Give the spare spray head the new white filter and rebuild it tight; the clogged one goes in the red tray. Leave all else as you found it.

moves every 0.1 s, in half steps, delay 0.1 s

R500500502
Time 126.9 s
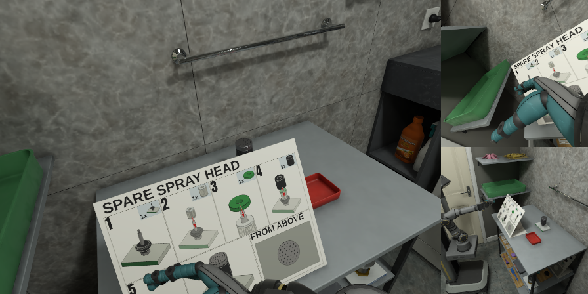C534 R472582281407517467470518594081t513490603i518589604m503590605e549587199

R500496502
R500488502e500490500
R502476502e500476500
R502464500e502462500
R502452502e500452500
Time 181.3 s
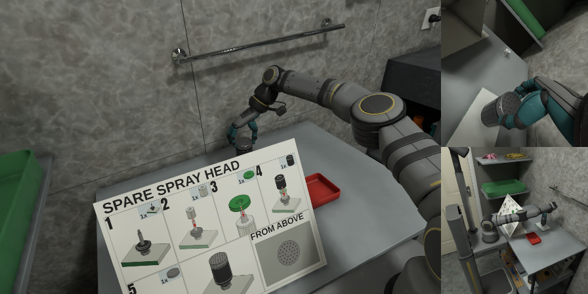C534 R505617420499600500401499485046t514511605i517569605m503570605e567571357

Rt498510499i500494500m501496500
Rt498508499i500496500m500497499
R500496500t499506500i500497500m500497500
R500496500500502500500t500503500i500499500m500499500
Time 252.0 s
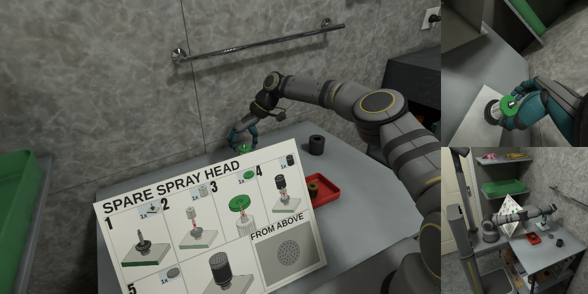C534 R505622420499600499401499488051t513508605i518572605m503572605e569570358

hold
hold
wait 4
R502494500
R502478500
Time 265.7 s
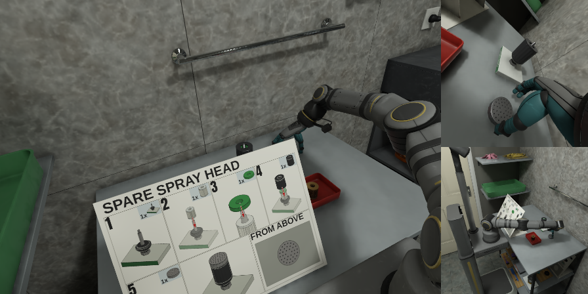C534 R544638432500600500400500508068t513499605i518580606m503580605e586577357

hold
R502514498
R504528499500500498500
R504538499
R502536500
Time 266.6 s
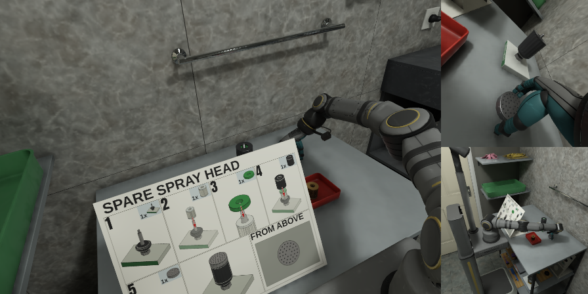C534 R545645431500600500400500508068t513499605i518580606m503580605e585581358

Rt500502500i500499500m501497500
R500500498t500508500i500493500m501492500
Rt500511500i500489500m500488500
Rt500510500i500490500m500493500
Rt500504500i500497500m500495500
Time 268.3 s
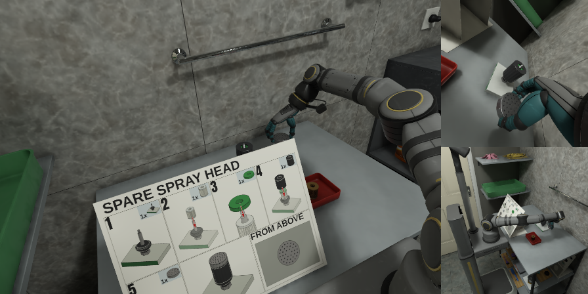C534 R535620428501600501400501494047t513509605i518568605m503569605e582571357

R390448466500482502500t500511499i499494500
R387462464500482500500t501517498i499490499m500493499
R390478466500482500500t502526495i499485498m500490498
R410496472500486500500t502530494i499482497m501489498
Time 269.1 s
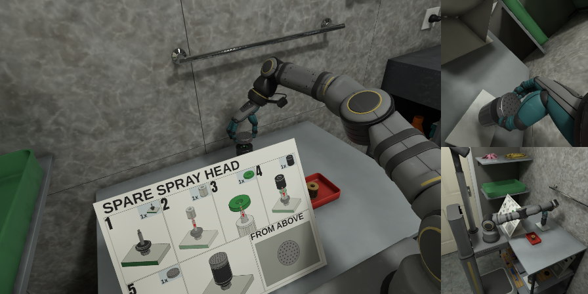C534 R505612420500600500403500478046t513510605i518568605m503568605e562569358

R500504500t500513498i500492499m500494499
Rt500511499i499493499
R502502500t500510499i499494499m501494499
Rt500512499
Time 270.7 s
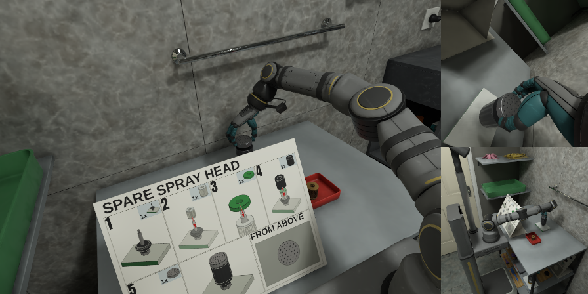C534 R505615419500600503403501478046t513509604i518568605m503568605e567567358

R502512500
hold
hold
hold
R500502500500514500500
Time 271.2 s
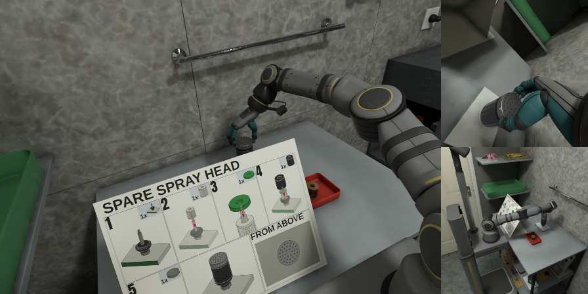C534 R505617419500600503403501478046t512509604i518568605m503568605e567567358

R500502500500530500500
R500502500500552500500e557460489
R500502500500570500500
R498500502500596500500
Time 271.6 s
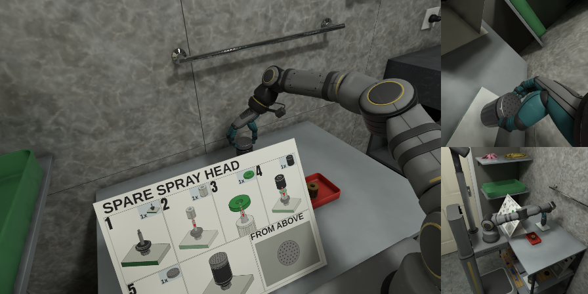C534 R505617419501600503400501492046t512509604i518568605m503568605e572564357

R496502501500618498500t502517498
R498504500500630498500
R498506500500636500500
R500504502500636502500
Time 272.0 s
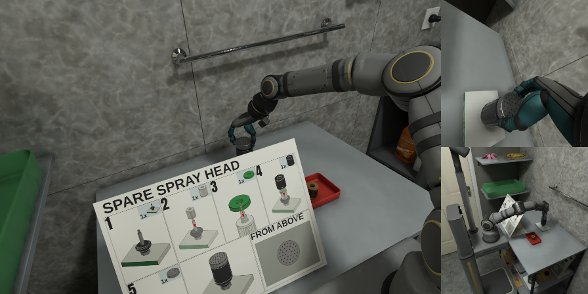C534 R504617419504600502416502554046t512509604i518568605m503568605e574546349

R501498504502638500500
R503496507502638500500
R503494507502640498500t502513498i498490499m501491499e382528467
R503496505503640496500
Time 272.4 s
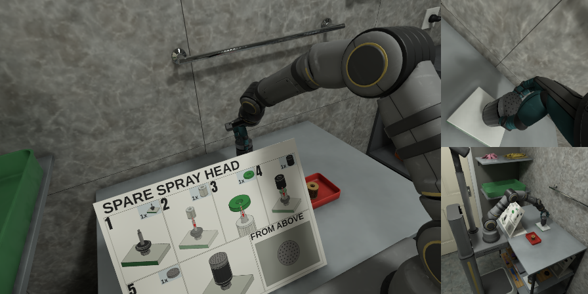C534 R504618419503600498481502598045t513511604i519568605m503569605e549536336

R503496505503636496500
R504496503503616496500t498514498i499492499m500494499
R502496500502588498500i499493500
R502492498500552498500t498513499i499494500
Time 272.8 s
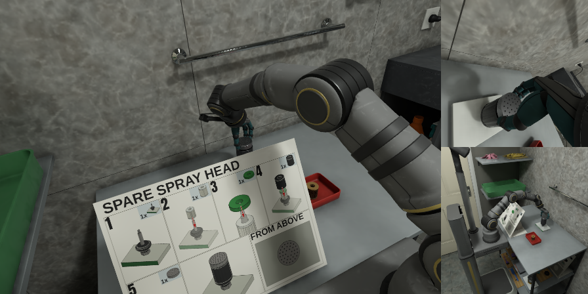C534 R504617421503600497558501582045t515509604i518567605m504567605e534548337

R503490496500524500500
Rt499512499i499494499m501495499
Rt499511499i499494499
Rt499512499m501494499
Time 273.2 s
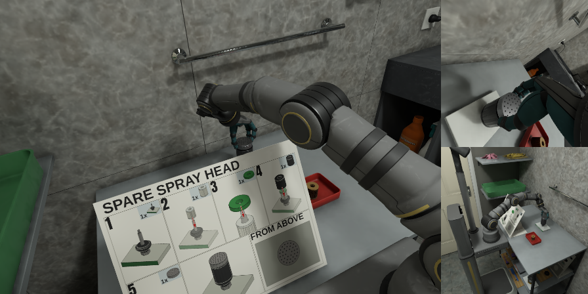C534 R504617420502600497575500566046t514510604i518568606m503568605e531555340

R502492498t499513499i499493499
Rt499514498i499492499m500493499
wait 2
R502492498500498500500t499507500i499496500m501496500
R502492498500496500500t500499500i499500500m501500500
Ri500501500m500501500
R502494498500494502500t500499500i500502500m500502500
R502496498500484502500t500499500i500502500m500502500
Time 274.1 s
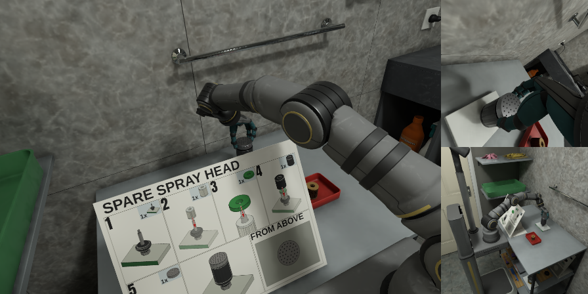C534 R504617420503600497574500567050t514508605i518570605m504570606e531555339

R502498500500466500500t500498500i500502500m500503500
R502498500500432500500t499493500i500507500m500507499
R500500498500402500500t498493500i500506500m500506499
R501498496500380500500t498495500
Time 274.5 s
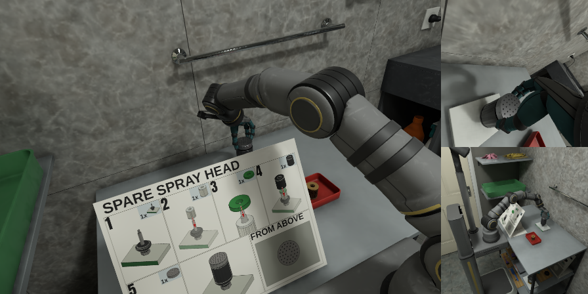C534 R505616421503600498555500584059t514503605i518575606m504575606e533549337

R501498496500372500500t499499500
R501500496498370502500
R503502496498372502500t500501500e623480540
R502500498498372502500
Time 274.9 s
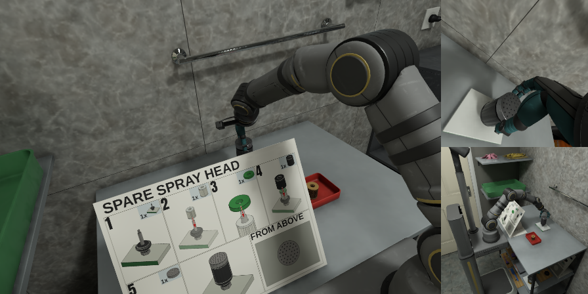C534 R504617419505600499482502598064t513501605i518577606m504578605e546536334

R502496500500372502500
R504492503499370504500
R506490503499370506500
R507490505499370506500
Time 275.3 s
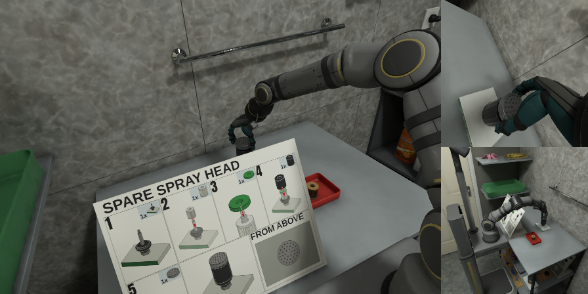C534 R504617419505600502419503558064t513501605i518577606m504578605e569542346

R507494505499374506500
R507498503497392504500
R506502501497418504500
R504502499498450502500
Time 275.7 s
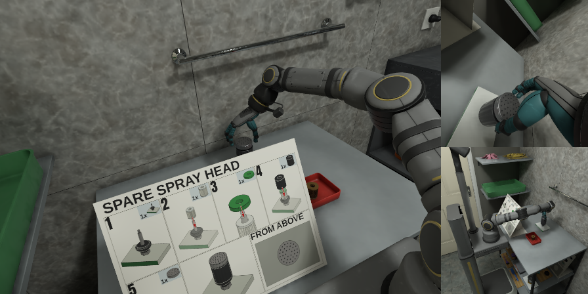C534 R505616420501600504400501491064t513501605i518577606m504578605e573562356

hold
R502500498
R502500498
hold
hold
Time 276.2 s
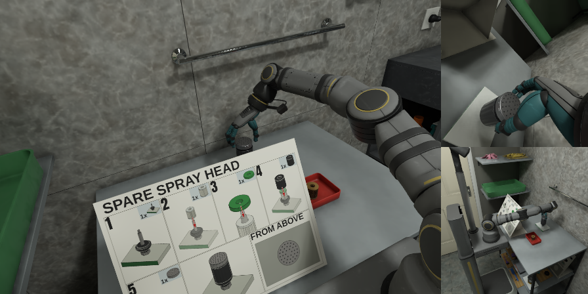C534 R505616420500600504403501475064t513501605i518577606m504578605e566568358

R502500500496500499500t500502500i500498500m500497500
R502500500492500498500t500507500i500493500m500492500
R502500500t500503500i500498500m500499500
Rt501518499i499489500m500494500
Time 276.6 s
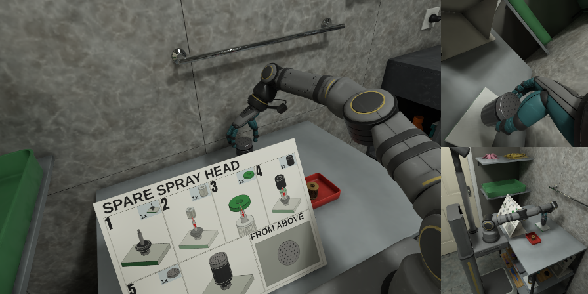C534 R505616420500600501403500476056t513504605i518573606m504573605e564569358

Rt502532494i499480497m500490498
R502498500500504500500t503543487i499471494m500484497
R502498500500516500500m500484497
R502496500500534500500t503540485i499471492m500481496
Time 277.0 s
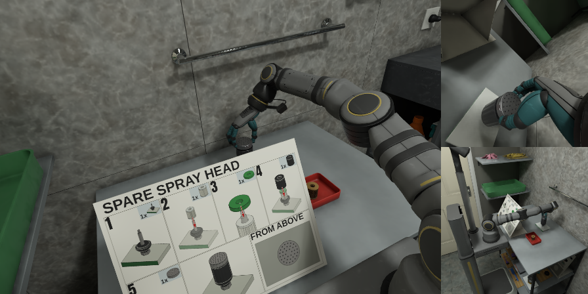C534 R505617420501600500403501476046t513512605i518569605m503572605e563570358

R500496500500566500500t503535489i499475494m500483497
R500496500500596500500t502528492i499479496m501487498
R500496498500618500500t500520496i499485498m501491499e556390452
R500498498500626500500t499514498i499490499m501494500
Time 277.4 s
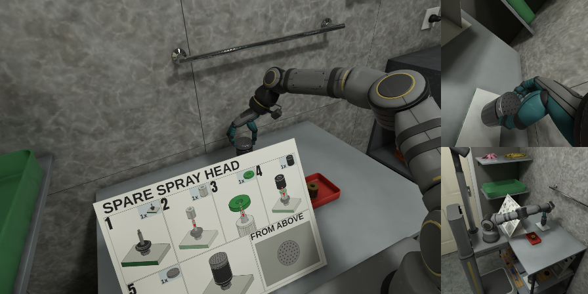C534 R505617420501600500402501517046t514511605i518569605m503570605e574561356

R501500496500626500500t499511499i499493500m501495500
R502500498502626500500t500508499i499495500m501495500
R504500499502626500500t501506500i499496500m501496500
R504498501502628500500t502507499i499494499m501494499
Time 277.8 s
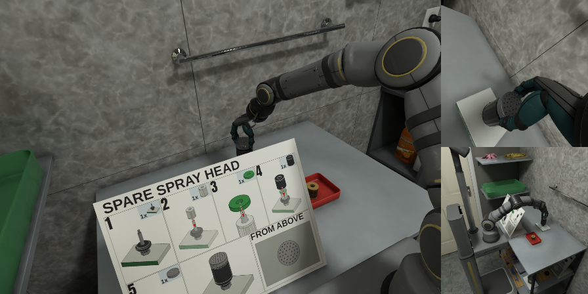C534 R505617419501600499440502580047t511511604i518570605m503571606e569541345

R502494502502628500500t502513499i499489499m501492499
R502494502504628501500t502522496i499482498m501488498
R502494502504628499500t502527494i499479497m500487498
R502494500503624496500t502526494i498481497
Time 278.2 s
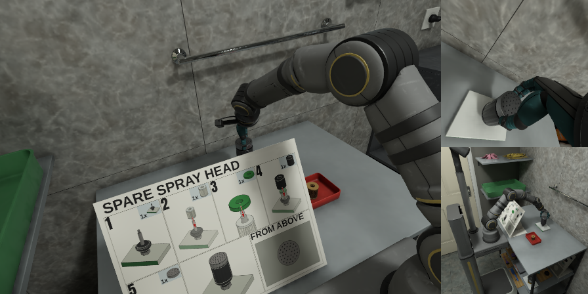C534 R505617419499600498511502599046t513511604i519569605m504570605e546536334

R502494500503606496500t501524495i498484497m500490498
R502494498502582498500t501520496i498487498m501492498
R502494498502548498500t500516498i499489499m501494499
R502494498500522500500t500513498i499491499m501495499
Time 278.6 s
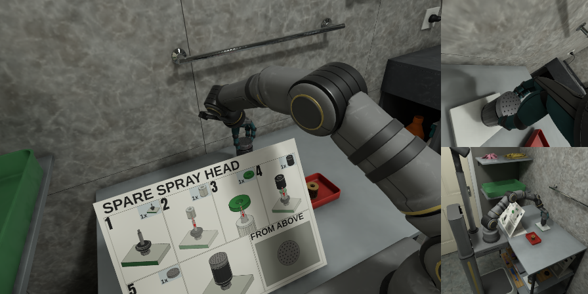C534 R505617420500600500566500575046t514510605i518569605m503569606e533547335

Rt499511499i499493500m501496499
Rt499510499i499494499
Ri499493499
Ri499493499m500496499
Rt500503500i500498500m500499500
R502494498500498500500t500499500i500501500m500501500
Rt500499500i500501500m500501500
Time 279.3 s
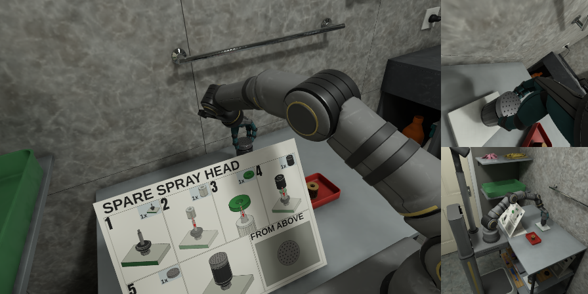C534 R505617420500600499570500571048t514510605i518569605m503570606e532550337

R502496500500496500500t500498500i500502500m500502500
R500498500500484500500t500498500i500502500m500503500
R500498500500466500500t500494500i500505500m500506500
R502498500500434500500t499493500i499506500
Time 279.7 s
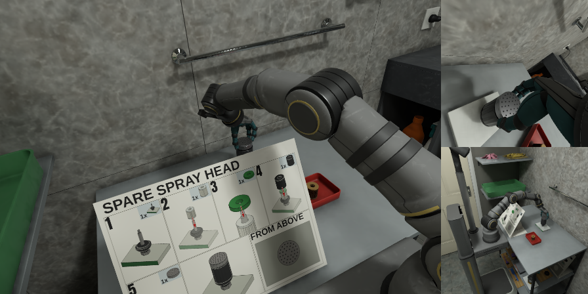C534 R505617420500600499568500574053t514507605i519572605m503572606e532549336

R504500499500404500500t499495500i499504500
R504500499500384500500e578430489
R503500496500376502500
R502500498500374502500
